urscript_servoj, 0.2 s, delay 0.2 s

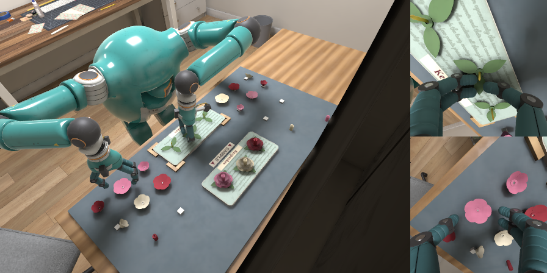R joints 120 100 -71 114 109 -96 -20, 450 -341 58, 1 1 -100, 46 89 1, 69, tips 0 -44 146, 12 42 147, -12 42 147. L joints 140 41 -87 101 -66 77 64, 425 -59 23, -5 -11 -99, 92 -39 -1, 9, tips 0 16 130, 12 -10 130, -12 -10 130. Torso joints 319. Base. Camera 947 -353 715, -52 37 -77, 65 76 -7
servoj([2.0879, 1.7518, -1.2311, 1.9867, 1.9063, -1.6818, -0.3440]) # right
rq_move(115) # right
set_thumb([0.000, -0.044, 0.146]) # right
set_index([0.012, 0.042, 0.147]) # right
set_middle([-0.012, 0.042, 0.147]) # right
servoj([2.4473, 0.7182, -1.5106, 1.7659, -1.1535, 1.3363, 1.1215]) # left
rq_move(237) # left
set_thumb([0.000, 0.016, 0.130]) # left
set_index([0.012, -0.010, 0.130]) # left
set_middle([-0.012, -0.010, 0.130]) # left
set_torso([0.319])
set_base([0.000, 0.000, 0.0000])

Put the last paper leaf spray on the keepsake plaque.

servoj([2.0446, 1.7606, -1.2463, 2.0175, 1.8802, -1.6262, -0.3408]) # right
rq_move(143) # right
set_thumb([0.000, -0.036, 0.146]) # right
set_index([0.012, 0.036, 0.147]) # right
set_middle([-0.012, 0.035, 0.147]) # right
servoj([2.4520, 0.7065, -1.5079, 1.7636, -1.1517, 1.3357, 1.1323]) # left
rq_move(213) # left
set_thumb([0.000, 0.022, 0.129]) # left
set_index([0.012, -0.019, 0.130]) # left
set_middle([-0.012, -0.019, 0.130]) # left
